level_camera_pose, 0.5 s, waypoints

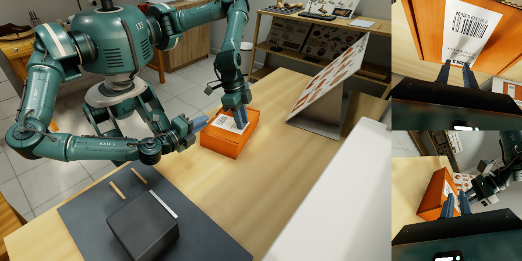R 20 438 566, 73 4 69, 13 -99 -8, 14. L 150 453 576, 29 94 -18, 52 1 85, 30. Base. Camera 1339, -1 64 76, 100 1 0
R505609392573504569513401492014 L538613394529594482552501585030 B500500500

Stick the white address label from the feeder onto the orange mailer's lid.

R496596384572504569513401493014 L530617399529594481552501585030
